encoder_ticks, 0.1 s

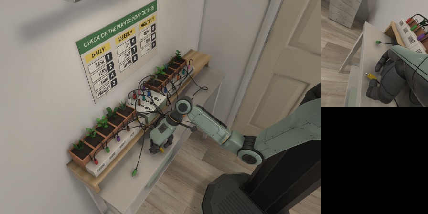R joints 63 15 100 31 -94 -54, 415 -409 13, 0 -3 -100, 100 -3 0, 13, tips 22 33 129, 23 79 131, 8 52 89, -13 48 79. Torso joints 580. Base. Camera 733 48 884, -39 -57 -72, -83 56 0
2766,2222,3186,2402,982,1434,13,22,33,129,23,79,131,8,52,89,-13,48,79,580,0,0,2048

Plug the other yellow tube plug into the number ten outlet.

2796,2276,3096,2467,925,1466,12,22,34,129,23,79,131,7,52,90,-13,48,80,580,0,0,2048
